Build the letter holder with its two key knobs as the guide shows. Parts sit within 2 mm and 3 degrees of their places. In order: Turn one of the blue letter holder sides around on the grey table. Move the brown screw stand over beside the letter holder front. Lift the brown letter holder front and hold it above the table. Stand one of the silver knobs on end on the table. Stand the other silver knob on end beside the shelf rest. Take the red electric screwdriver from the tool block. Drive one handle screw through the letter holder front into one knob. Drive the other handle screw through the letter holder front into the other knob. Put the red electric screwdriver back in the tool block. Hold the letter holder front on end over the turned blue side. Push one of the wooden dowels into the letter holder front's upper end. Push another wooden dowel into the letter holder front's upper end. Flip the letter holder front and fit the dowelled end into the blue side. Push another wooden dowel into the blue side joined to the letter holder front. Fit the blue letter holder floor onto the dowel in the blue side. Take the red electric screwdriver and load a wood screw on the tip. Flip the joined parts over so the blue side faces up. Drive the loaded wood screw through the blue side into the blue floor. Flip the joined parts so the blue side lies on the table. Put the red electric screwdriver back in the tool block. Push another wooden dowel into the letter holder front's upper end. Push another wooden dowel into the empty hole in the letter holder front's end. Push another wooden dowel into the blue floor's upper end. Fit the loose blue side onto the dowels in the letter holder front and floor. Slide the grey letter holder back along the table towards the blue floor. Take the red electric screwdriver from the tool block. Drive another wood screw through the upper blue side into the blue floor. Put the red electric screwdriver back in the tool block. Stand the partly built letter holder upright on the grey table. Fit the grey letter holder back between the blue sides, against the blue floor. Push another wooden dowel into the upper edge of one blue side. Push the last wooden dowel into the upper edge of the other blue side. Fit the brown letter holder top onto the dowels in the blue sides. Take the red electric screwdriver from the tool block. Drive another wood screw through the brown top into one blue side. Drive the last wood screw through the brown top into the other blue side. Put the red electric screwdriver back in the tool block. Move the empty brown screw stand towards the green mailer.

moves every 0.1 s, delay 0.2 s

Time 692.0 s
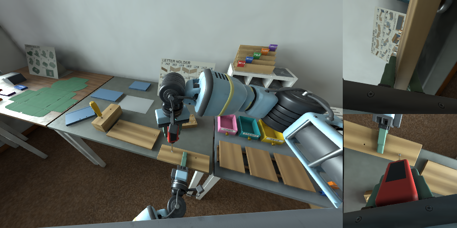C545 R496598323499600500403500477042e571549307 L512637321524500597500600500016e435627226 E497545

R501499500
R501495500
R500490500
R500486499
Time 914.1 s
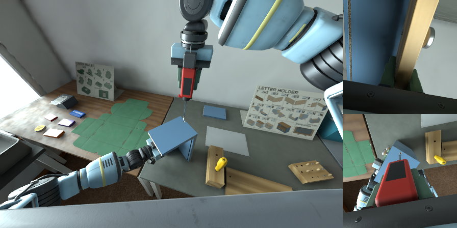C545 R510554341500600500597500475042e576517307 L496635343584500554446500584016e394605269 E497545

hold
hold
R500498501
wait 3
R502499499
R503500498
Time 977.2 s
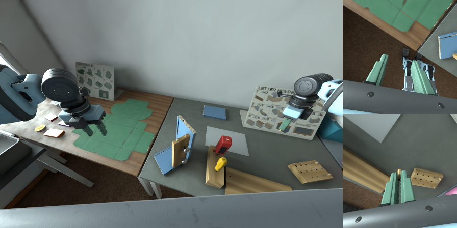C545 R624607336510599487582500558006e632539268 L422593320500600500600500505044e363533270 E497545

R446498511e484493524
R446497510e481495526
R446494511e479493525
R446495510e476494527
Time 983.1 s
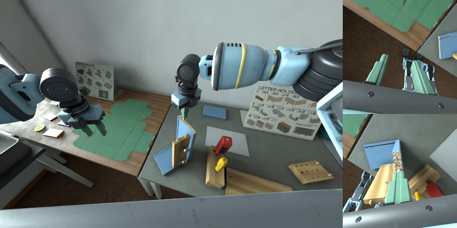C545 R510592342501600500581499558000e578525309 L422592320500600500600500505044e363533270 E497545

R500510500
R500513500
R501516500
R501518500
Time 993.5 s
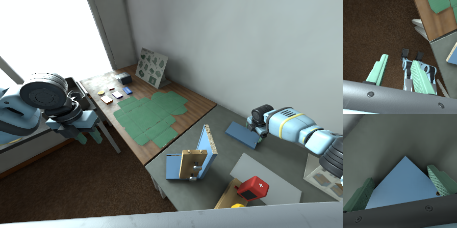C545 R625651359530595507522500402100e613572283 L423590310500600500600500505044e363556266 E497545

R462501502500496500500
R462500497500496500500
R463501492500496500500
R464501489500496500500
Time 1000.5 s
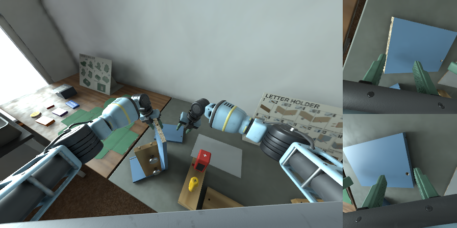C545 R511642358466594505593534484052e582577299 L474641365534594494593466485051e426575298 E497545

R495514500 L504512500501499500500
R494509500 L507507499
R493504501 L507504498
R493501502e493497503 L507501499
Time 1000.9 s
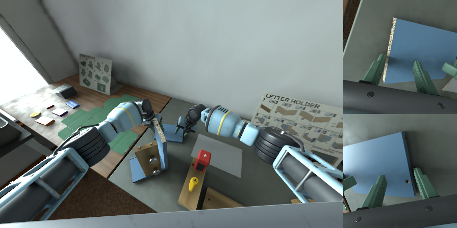C545 R509650358466594506593534485052e576582299 L476648364534594495593466485051e432578297 E497545

R492500502 L509501499
R489500502 L511501498
hold
hold
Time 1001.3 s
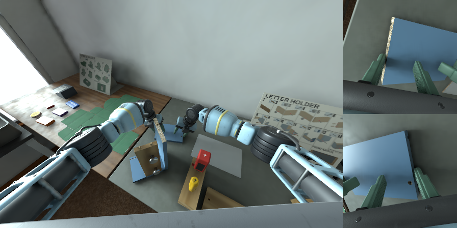C545 R508650359468595505593532484054e575581300 L476649365532595496593468486052e433578297 E497545

L511500498
hold
R490499500
R490499500501499504500
hold
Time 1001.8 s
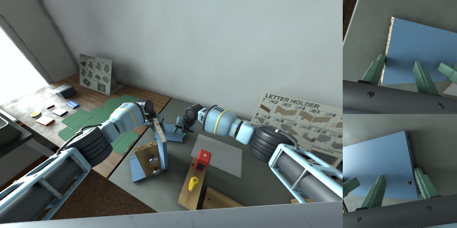C545 R508650359470595505594531484054e574580300 L476649365531595496594469486053e434577297 E497545

hold
R490486500 L511486497
R490471500 L511472497e483493503
R490460501 L510462498e482487504
R490458499 L510460497e485487504
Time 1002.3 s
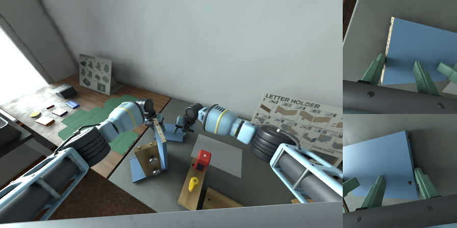C545 R508647358469595505594531484055e575580300 L476645364531595496594469486053e432577296 E497545

R490457499 L510459497
R490457500 L511459497
R491457500 L511459498
R491457500e504481505 L510459497
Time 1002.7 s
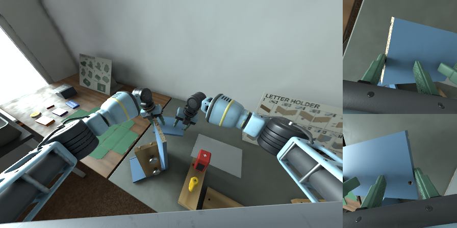C545 R508630359469595505594531484055e579573302 L476629364531595496594469486053e424571299 E497545

R491457499 L510458497
R491458499 L510458497
R491458499 L510459498
R491457500 L510459498
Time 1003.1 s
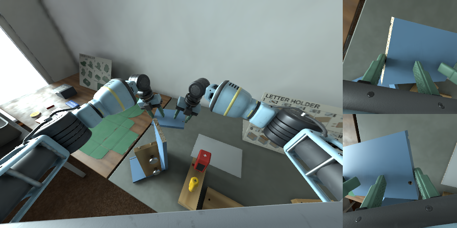C545 R508611359469595505594531484055e581563304 L477610364531595496594469486053e420563300 E497545

R491457499 L510459497e501479504
R491458499 L510458497
R491458499 L510458497
R491458499e496479504 L510459498
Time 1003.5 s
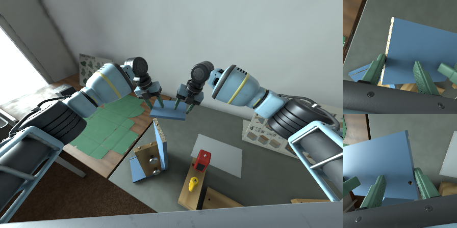C545 R508594359469595505594531484055e581556306 L476593364531595496594468486053e420554302 E497545

R491457499 L510459498
R491458499 L510459497
R490458498 L509458496
R488460495501498503500 L506460493500500497500
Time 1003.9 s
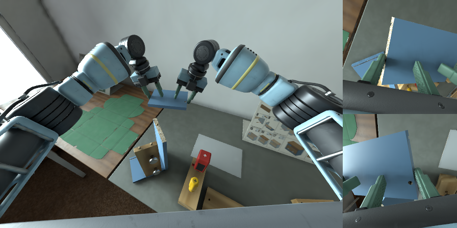C545 R508579359469595505594531484055e580548307 L477578364531595495594468486053e421547303 E497545

R479468486501495503500 L498469481500497497500
R470478476500492504500 L488479469500494497500e458504492
R463488469500490504500 L481490460500492496500e448511488
R460494466501489504500 L479495457499491496500
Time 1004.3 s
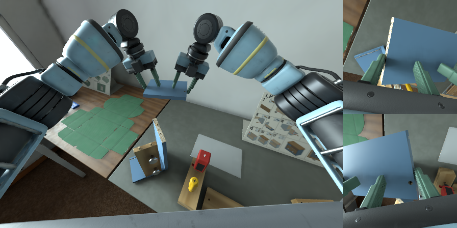C545 R503565354469595503594531489055e576540308 L472563358531595498595469491053e413541301 E497545

R460498464500489504500 L478499456499491496500
R460499464500489504500 L479499456500491497500
R460499464500489504500e483500503 L479499456500491497500
R460498463500489504500 L479499457500491496497
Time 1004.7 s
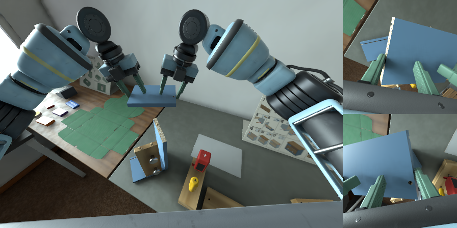C545 R490564340469595499595531503055e570541309 L459562340531595502595469505054e392547293 E497545

R459498463500489504507 L479499457500491496500
R459498462500488504500 L478498458500491496497e463503468
R459499462499488505500 L479500458500490496500e464501465
R459499462499488505500 L479500458500490496500
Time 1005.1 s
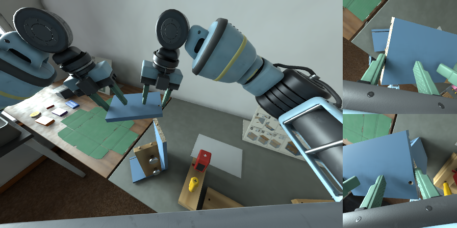C545 R477563326470595495594531517055e562539309 L446562322530595507594470518054e375549280 E497545

R459499462499489504500 L479500459500491496500
R461502463499489504500 L480503462501491496508
R469512471498492504500 L488514473501493496500
R478522480498494504500 L496523485501496496500
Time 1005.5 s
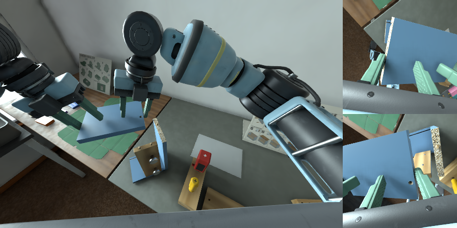C545 R465564315471595491591530529056e553539309 L435562306529595510590470530054e364548268 E497545

R486526488 L503526495
R490524492 L507524500
R491514493 L508515501
hold
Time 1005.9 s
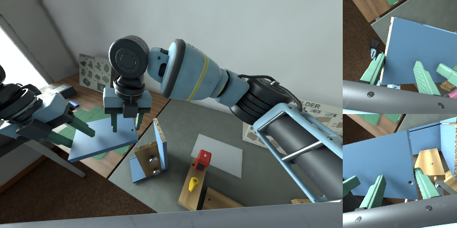C545 R460574309472595489589531534056e548545309 L430573299528595511589470535055e356551254 E497545

hold
hold
R501500498e510503500 L518501507
R511502502 L528502511502499496500
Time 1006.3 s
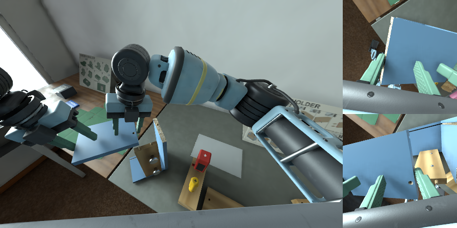C545 R460576309472595489589530534056e548546309 L430574299528595511589470535055e356552253 E497545

R517502504499498506500 L534502512502499497500
R518502504 L534502512
R517501504 L534502512
R517502504499498504500 L533502512502499496500
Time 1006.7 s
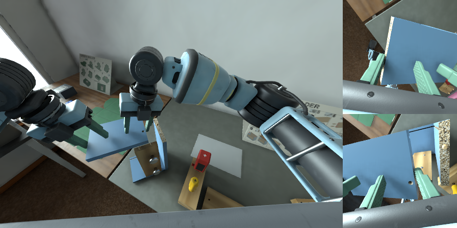C545 R468577313471595489588531535055e555547310 L439576302527596511589471536055e360553261 E497545

R515503503 L532504511
R512505502 L528505510503500496500
R503507499 L520507507
R495508496 L512508504
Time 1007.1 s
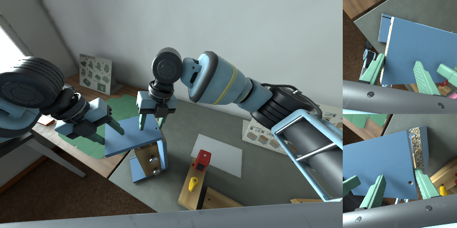C545 R479580317470595489588531535055e567550309 L450578306527596512589471536055e369556274 E497545

R491507494 L508508503
R491506494 L507507503
hold
hold
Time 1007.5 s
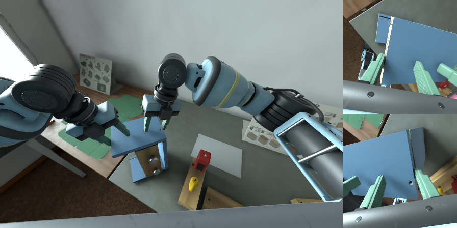C545 R480583318471595489588531535055e568552309 L451581307527596512589470536055e370558274 E497545

hold
R491504494 L508501503
R492506494 L508502503
R492508494
R491509494 L508503503
R491511494
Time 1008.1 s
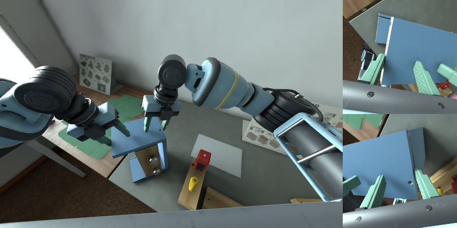C545 R480583318471595490588531536055e568552309 L451582307527596512589471536055e370558274 E497545

R491510494 L508503503
R492509494498498504500 L508503503
R492511494 L508504503
hold
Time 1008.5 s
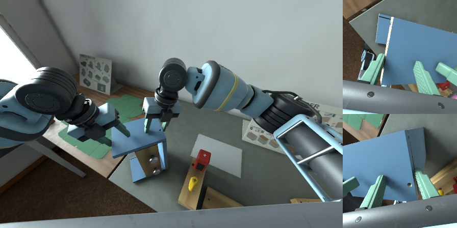C545 R480585318469594489588533535055e569555309 L451582307527596512589471536055e370558274 E497545

L508503503
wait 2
R496505497499499501500 L505502502501500498500
R500501499500500500500 L501500501500500499500
R504500501 L498500499500500499500
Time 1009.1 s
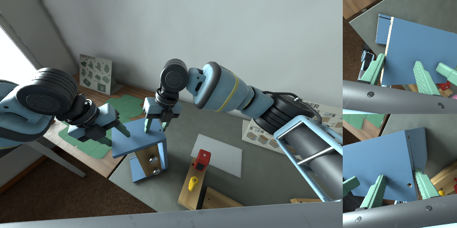C545 R480585318468594489587534535055e569555309 L451582307527596513589471536055e370559274 E497545

R507500502e507496500 L495500498
R506500502 L495500497e494496494
R503501501500500499510
hold
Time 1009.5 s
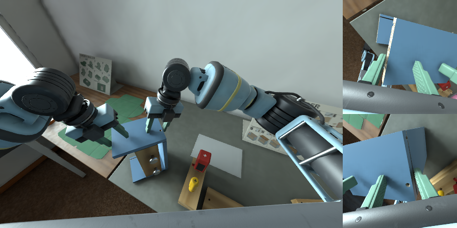C545 R482585318468594489587534535053e572553308 L450582306527596512589470536052e368558272 E497545

R500501501500500500493
hold
R500500500
hold
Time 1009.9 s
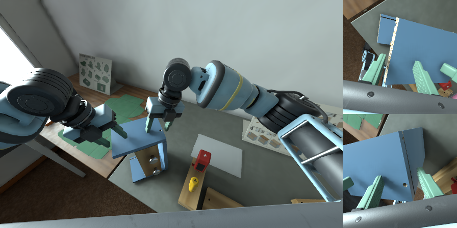C545 R482585318468594489587534535059e572553308 L449582306527596513589470536052e368557272 E497545

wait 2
R501490500 L499486503501500500500
R500478499500500499500 L498473508502501500500
R496471492502500495500 L496468522507502501500
R491474485504500488460 L492469537512504501500
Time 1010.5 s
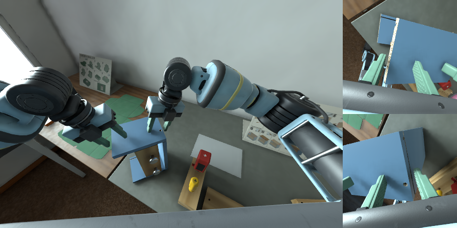C545 R482583318468594489587534535052e572553308 L449580306527595513588470536052e368556272 E497545

R486487476506500482460 L487471545518506501500
R484503472508500479460 L484475547523507501500
R488515479506500483471 L483482539527509502500
R494519489503500491500 L483489530530510502500
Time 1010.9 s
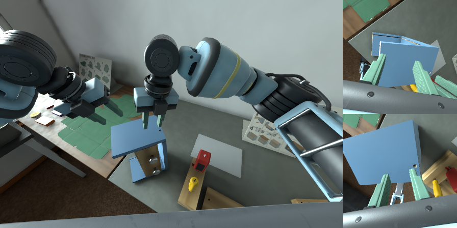C545 R478574310488599496592513536022e556539309 L445565323527591531591465522052e369551274 E497545

R499513496501500497500 L483493523532510502500
L484495519532510502500e475509458
R500500500 L484495517532510501500
L483495516532511501500
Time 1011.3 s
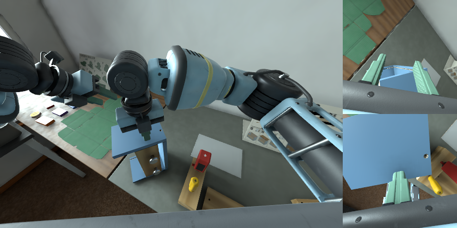C545 R475579306500600500593500537000e550539309 L438560335531574560593464496052e363554265 E497545

L484495515532511502500
R500500500 L485494511531510502500
L489498501523507501500
L493502492516505500500
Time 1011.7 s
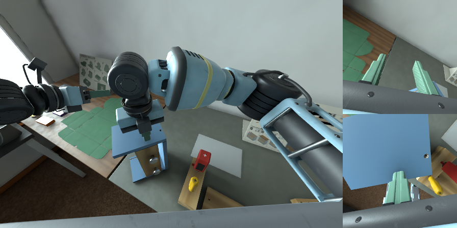C545 R476580306500600500593500537000e551540309 L431558342540540582591476467052e354557247 E497545

L495503488513504500500
L495504487512504500500
L496505487511504500500
L497505489508503500500
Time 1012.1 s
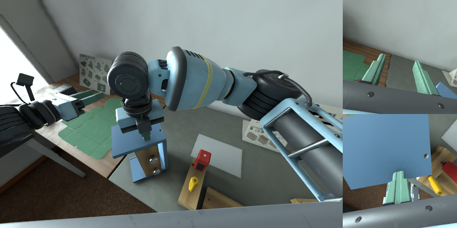C545 R475580306500600500593500537000e551539309 L427559339548515587588490453052e350555232 E497545

L498504491506502500500e498497489
L499503491505501500500e499497491
L499503491504501500500e499501490
L499503491504501501500e500503491
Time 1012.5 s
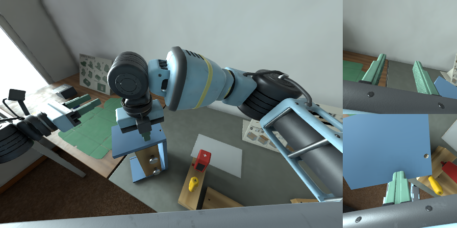C545 R475580306500600500593500537000e551539309 L426560335551506586586495449052e350554227 E497545

L498505491504501501500e500505490
L498503494503501500500e500504492
Le501502498
L500499500
